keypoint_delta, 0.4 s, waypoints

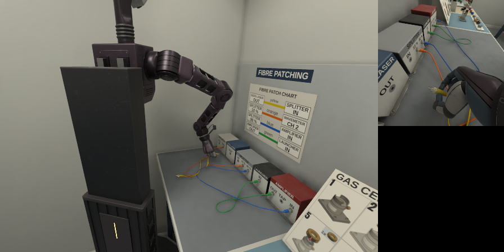R 165 521 930, 45 84 29, 7 30 -95, 2, tips 14 27 90, 16 47 92, 6 38 54, -9 36 48, -18 35 44. Base. Camera 576, 0 34 94, 100 -1 0

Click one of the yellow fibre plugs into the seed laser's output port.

R549515505479495527485494538t501504499i501496498m500499501r500500499l500500500 B500500500
